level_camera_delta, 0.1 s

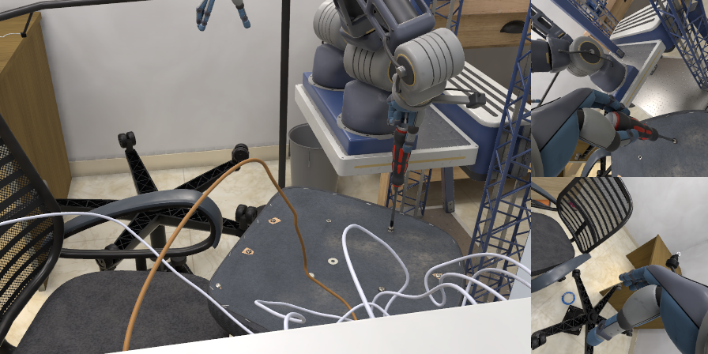R -89 337 1221, 0 100 0, -98 0 -18, 81, tips 13 -10 103, 18 89 104, 3 90 105, -11 90 102. L 245 435 855, 0 100 5, -4 5 -100, 21, tips 13 -20 104, 21 -52 105, 7 -55 105, -8 -36 47. Camera 1289, 0 51 86, 100 -1 0

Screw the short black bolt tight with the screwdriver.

R500500500500500500500 L499499502500464500485t500478493i499502499m498517492r500500500
